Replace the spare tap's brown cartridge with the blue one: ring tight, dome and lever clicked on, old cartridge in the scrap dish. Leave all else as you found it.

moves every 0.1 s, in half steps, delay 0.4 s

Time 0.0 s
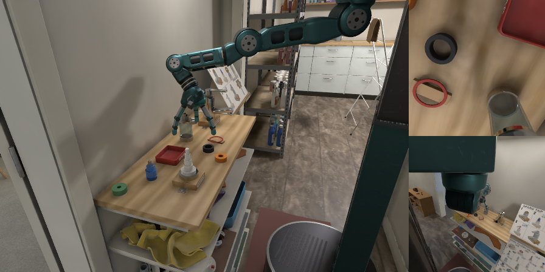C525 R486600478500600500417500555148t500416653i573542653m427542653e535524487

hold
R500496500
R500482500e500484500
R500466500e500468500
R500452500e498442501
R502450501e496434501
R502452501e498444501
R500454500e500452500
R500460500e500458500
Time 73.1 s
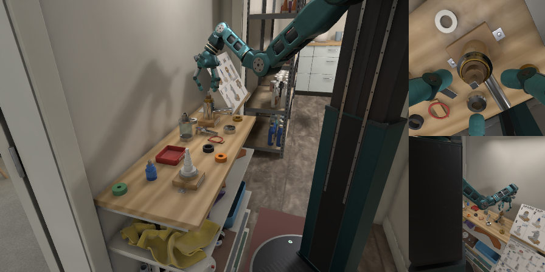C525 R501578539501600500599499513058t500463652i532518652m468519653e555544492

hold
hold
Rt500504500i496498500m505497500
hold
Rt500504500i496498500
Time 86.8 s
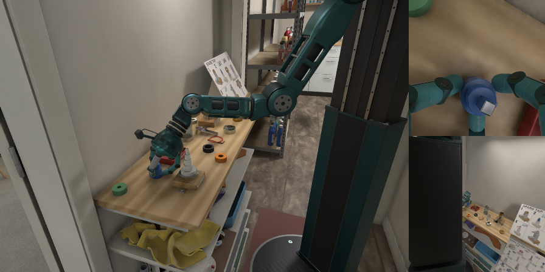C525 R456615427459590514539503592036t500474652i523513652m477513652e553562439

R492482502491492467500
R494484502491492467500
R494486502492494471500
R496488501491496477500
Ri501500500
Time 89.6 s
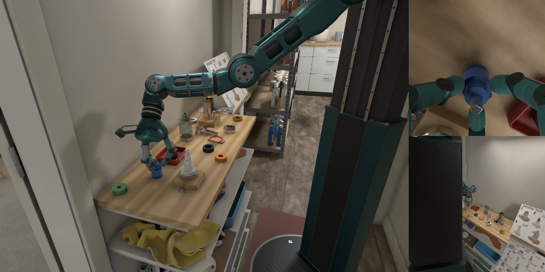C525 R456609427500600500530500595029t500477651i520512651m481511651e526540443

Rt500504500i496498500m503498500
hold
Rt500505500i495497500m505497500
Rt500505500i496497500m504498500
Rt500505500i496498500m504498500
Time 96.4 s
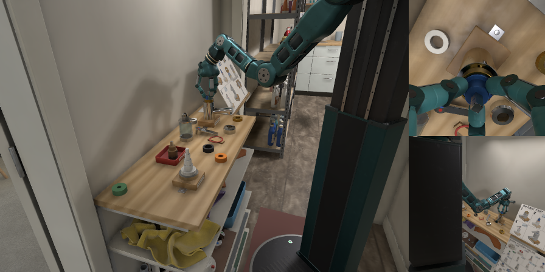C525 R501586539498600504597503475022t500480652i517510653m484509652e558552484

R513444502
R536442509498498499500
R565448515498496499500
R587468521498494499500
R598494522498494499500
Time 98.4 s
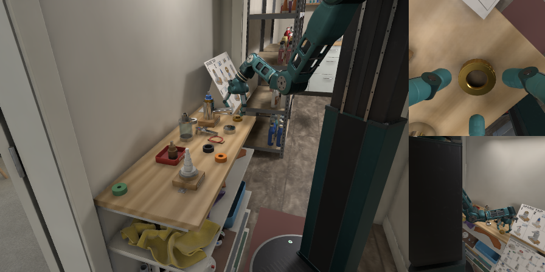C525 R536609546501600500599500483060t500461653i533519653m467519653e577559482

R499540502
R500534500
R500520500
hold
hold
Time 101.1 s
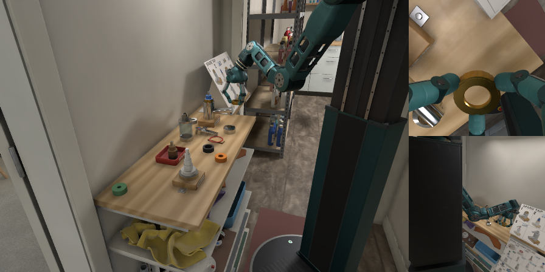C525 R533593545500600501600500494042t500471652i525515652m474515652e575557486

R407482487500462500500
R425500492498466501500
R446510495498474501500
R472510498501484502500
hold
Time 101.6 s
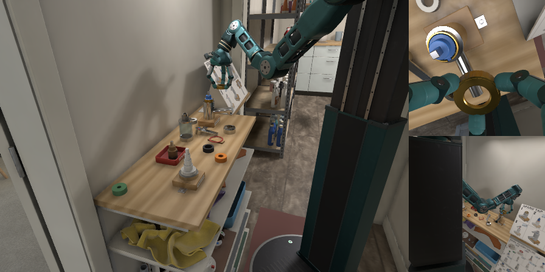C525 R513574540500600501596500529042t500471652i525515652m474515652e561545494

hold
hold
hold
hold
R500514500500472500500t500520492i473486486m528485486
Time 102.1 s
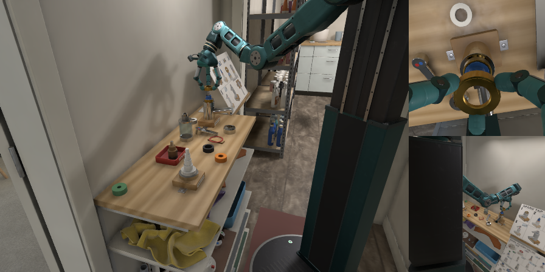C525 R501576539500600500588500547042t500471652i525515652m474515652e553538496

R500530500500444500500i473486486
R500532500500438500500i473486486
R500526500500442500500i473486486
R499522498500446500500i473486486m528485486
R499520498500448500500i473486486m528485486
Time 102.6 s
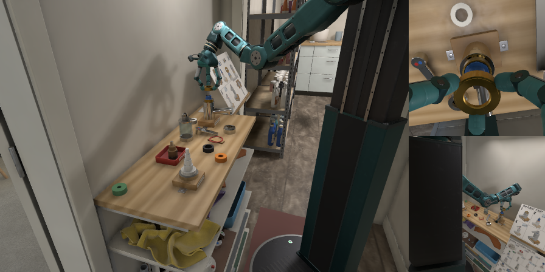C525 R501577539500600500584500554042t500471652i525515652m474515652e553538497

R500518500500450500500i473486486m528485486
R498518501500454500500i473486486m528485486
R500516500500470500500i472486486m528485486
R500514500i472486486m528485486
Ri473486486m528485486
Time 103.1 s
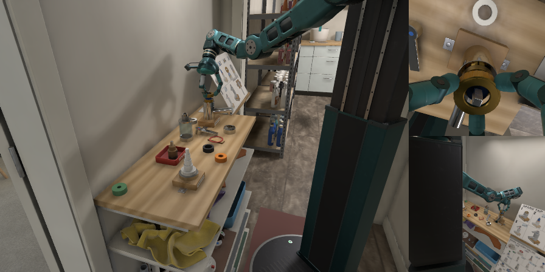C525 R501584539500600500545500589042t500471652i525515652m474515652e548528501

R500504500i473486486m528485486
Ri472486486m528485486
Ri472486486m528485486
R498504501500502500500i472486486m528485486
R498504501500516500500i472486486m528485486
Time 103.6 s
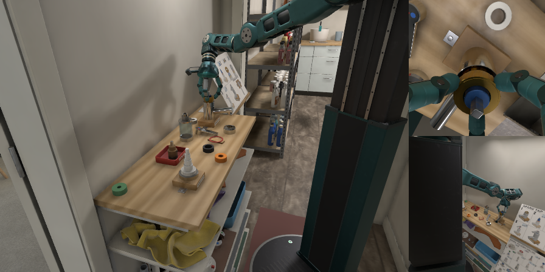C525 R501588539500600500524500597042t500471652i525515652m474515652e545520504

R498502501500534500500i472487486m528485486
R498502501500562500500i472487486m528485486
R498504501500588500500i472487486m528485486
R498504501500600500500i473487486m528486486
R500502500500604500500i472487486m528485486
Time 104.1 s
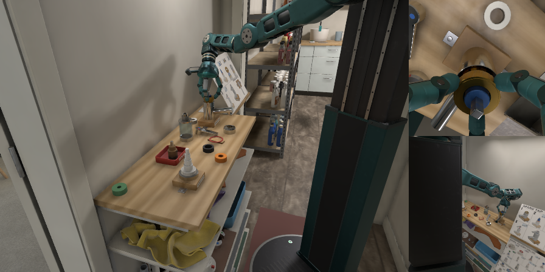C525 R501588539500600500528500596042t500471652i525515652m474515652e545521504

R500504500501604502500i472487486m529485485
R500504500501602502500i472487486m528486486
R500502500500602500500i472487486m529486486
R500504500500604500500i472487486m528486486
R500504500501604502500i472487486m528486486
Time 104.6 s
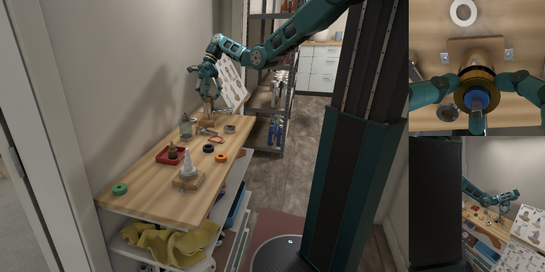C525 R501588539501600500586499551042t500471652i525515652m474515652e554540495

R500502500501594502500i472487486m529486486
R498502501500560500500i472487486m529486486
R498502501502524499500i472487486m529486486
Ri472487486m528486486
Ri472487486m529486486
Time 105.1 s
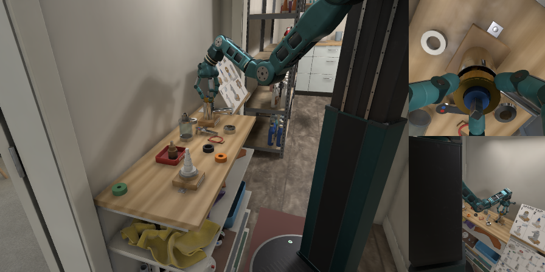C525 R501588539500600500592500461042t500471652i525515652m474515652e557551484

Rt500515494i478490490m522489490
R498502501500498500500t500505499i492496498m508496498
R500502500t500499500i501500500m499500500
R500502500500498500500t500499500
R500502500500490500500t500498500i501501500m499501500
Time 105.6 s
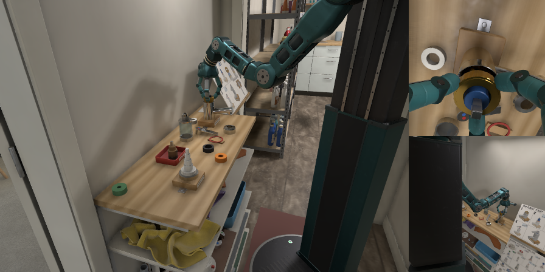C525 R501588539500600501578500438042t500471652i525515652m474515652e556552481

R500502500498454501500t500498500i501501500m499501500
R500500500498416501500t500498500i502501500m498501500
R500498500500398500500t500498500
R501498502500394500500t500500499
R501500502500392500500t500499500
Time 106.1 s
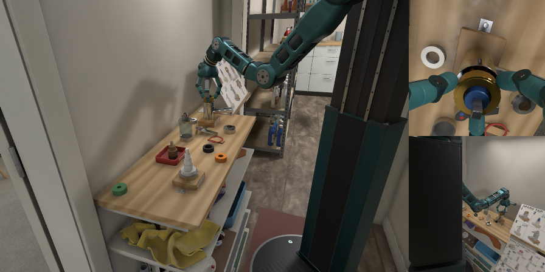C525 R501588539500600501583500444047t500468652i528516652m472516653e557552482

R499500502500392500500
R498500501500392500500i501500500
R500498500498394501500
R500498500498406501500t500499500
R499498502500418500500
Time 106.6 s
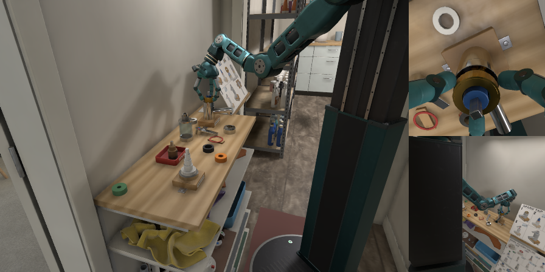C525 R501588539501600501594499534051t500467652i529517652m470517653e556545491

R500500500500432500500
R499498498498460501500
hold
hold
hold
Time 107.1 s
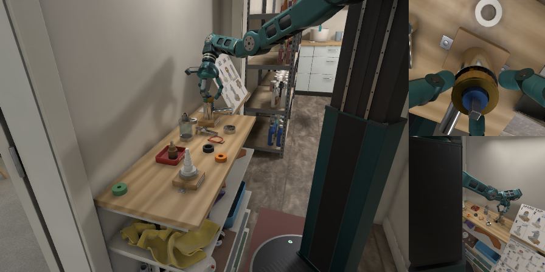C525 R501588539500600501535499594052t500465652i530517653m470517653e547526502

Rt500503500i497498500m504498500
R500500500502502499500t500504500i496497500m505497500
hold
R499502498500506500500t500499500i496497500m501500500
R500500500500522500500i495497500
R500500500500544500500t500507498i490494497m511493496
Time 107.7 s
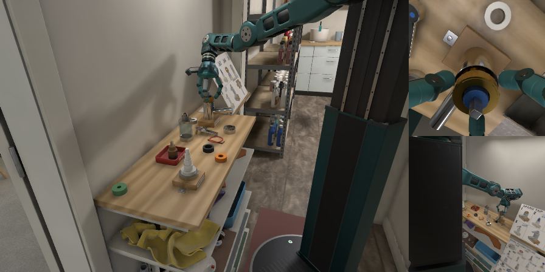C525 R501588539500600500524500597052t500466652i530517652m471517653e545518505

R501502498500576500500t500517494i481489490m522487490
R501502498500602500500t500523491i473485484m530483484
R501500498501616502500i474485485
R501500498501620502500
R499500498501622502500
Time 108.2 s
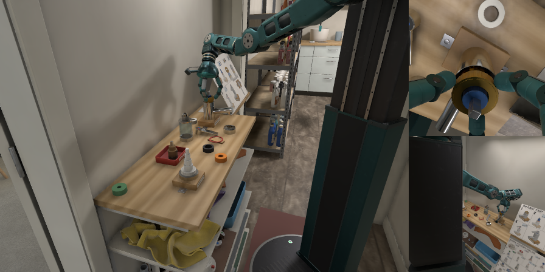C525 R501588539500600501540499592046t500467652i525514653m472516653e547526502

R499500496500624500500m528484485
R499500496500624500500
R497500497502616501500
R496498499502576501500
R496498499502530499500
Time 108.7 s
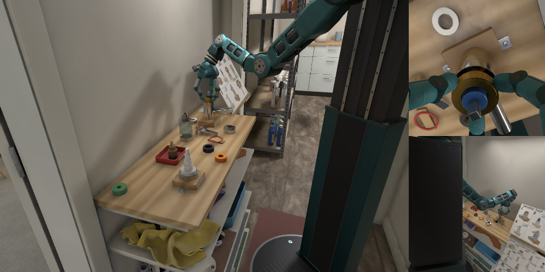C525 R501588539501600500599499513042t500470651i524514652m474515652e557546490

R496498499502506499500
hold
hold
Rt500517494i479488489m523488489
Rt500506498i491495497m509495497
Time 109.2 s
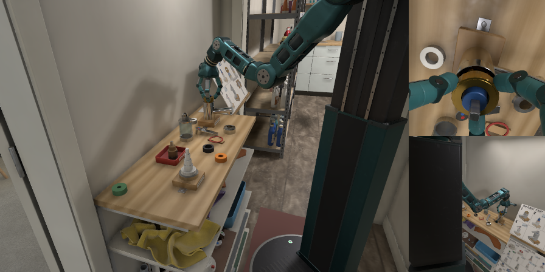C525 R502588539500600500578500438042t500470651i524514652m474515652e557552482

R496498499500496500500t500499500i500500501m499500500
R496500499500488500500t500499500i501500500
R496500499500454500500t500498500i501501500m499501500
R498500501501416498500t500498500i501500499m498501500
R499500502502396499500t500498500
R501500504500392500500t500499500
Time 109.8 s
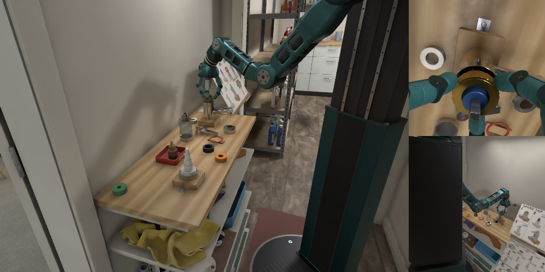C525 R501588539500600500579500438044t500469652i525515653m473515653e557552481

R501500502498392501500t500501500
R499498502498392501500i499499499
R498498501500392500500i501500500m499501500
R500498500501396502500
R500500500498408501500i502501500
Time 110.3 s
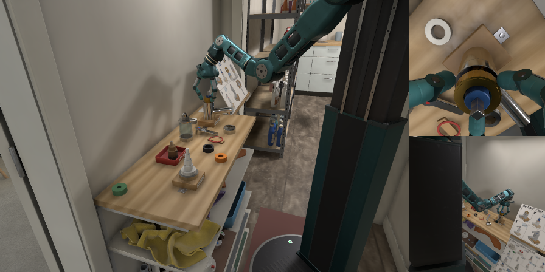C525 R501588539501600501600499505050t500466652i528516652m471517653e557548488

R499500502500420500500t500499500i502501500
R498498501500432500500
R501498498500458500500
hold
Rt500499501
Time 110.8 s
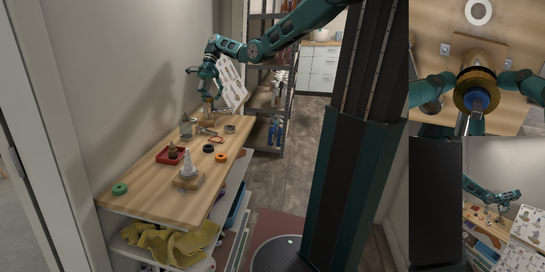C525 R501588539500600500554500584050t500467652i528516652m470517653e550531500

R500500500
hold
hold
Rt500504500i498499501m504498500
R500500500500502500500t500506500i496498501m505497500
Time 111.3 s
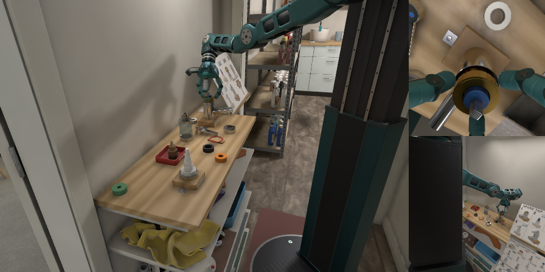C525 R501588539500600500524500597052t500466652i530517652m470517653e545520504

Ri496498500
R500500500500506500500t500501500i495497500m501500500
R500500500500524500500i495497499
R500500500500546500500t500506498i494496498m508496497
R500502500500576500500t500516494i485491493m519489492
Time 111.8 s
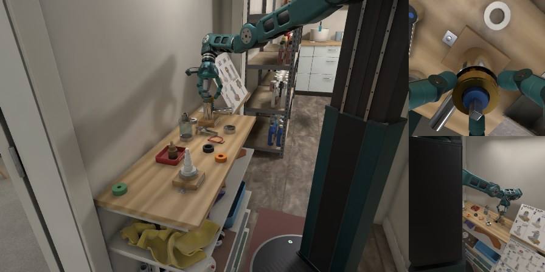C525 R501588539500600500525500597047t500468653i528516653m472516653e545520504

R502502499500600500500t500523491i476486487m528484486
R502500499500614500500t500524490i474485486m529483485
R502500499500620500500i474485486
R501500498501622502500
R501500498501622502500m528483485
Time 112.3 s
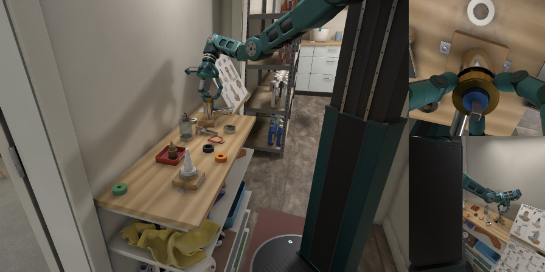C525 R501588539501600500563499578043t500470652i525514652m473516653e549531500

R499500498500622500500m528483485
R499498498500616500500
R498498499502578501500
hold
hold
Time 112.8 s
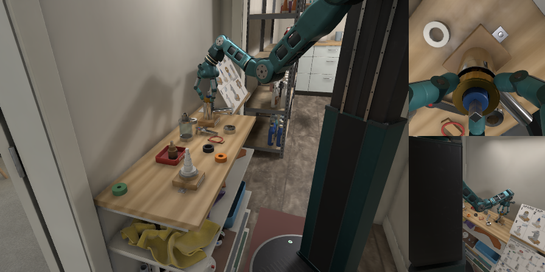C525 R501588539500600500598500479042t500471652i525514652m474515652e557549487

R498498499499500498500
hold
hold
Rt500518493i478488490m523486489
R498498499500498500500t500507498i491495497m509494497
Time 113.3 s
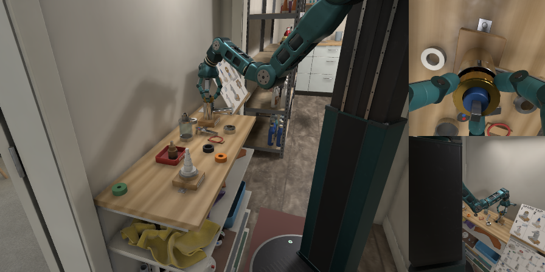C525 R501588539499600500578501438042t500471652i525514652m474515652e557553481

R498498499500496500500t500499500i501500500m499500500
R498498499500488500500t500499500
R498500499500454500500t500498500i501501500m499501500
R500500500499416498500t500498500i501500500m498501500
R501500502500396500500t500497500i502501500m497502500
R501500502500392500500i501501499
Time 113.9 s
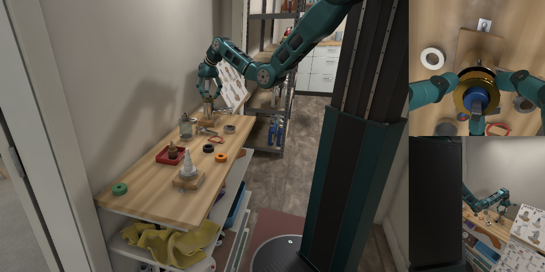C525 R501588539500600500579500439045t500469653i527515653m472516653e557552482

R501500502500392500500m499501500
R500500500500392500500i501501500
R500500500498392501500
R500500500498396501500
R498498501498408501500
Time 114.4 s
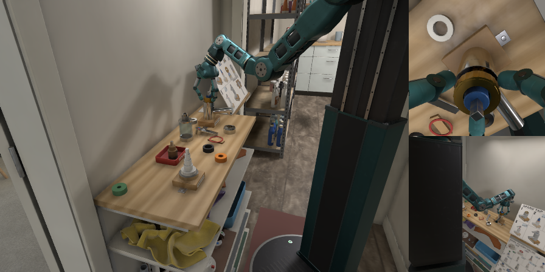C525 R501588539501600501599499515052t500466653i529517652m470518653e557547489

R498498501500418500500
R500498500500432500500
R501500498500460500500
R499500498500486500500
hold
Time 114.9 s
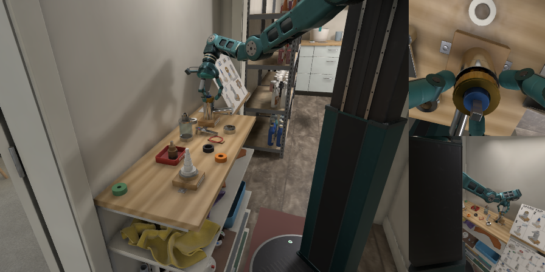C525 R501588539500600500547500588053t500466653i530517653m470518653e549530500

R500498500
hold
hold
Rt500504500i497498500m504498500
R500500500500502500500t500506500i495497500m505497500
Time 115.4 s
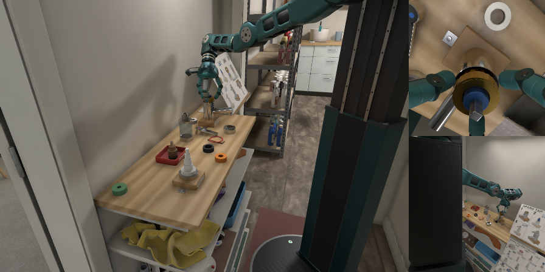C525 R501588539500600500524500597053t500466653i530517653m470518653e545519504

Rm505497500
R500500500500506500500t500501500i495497500m501499500
R501500502500522500500t500505498i495497498m506496498
R501500502500544500500t500514495i485491493m517490493
R500502500500576500500t500522491i476486488m526485487
R502500499500602500500t500524490i474485486m529483485
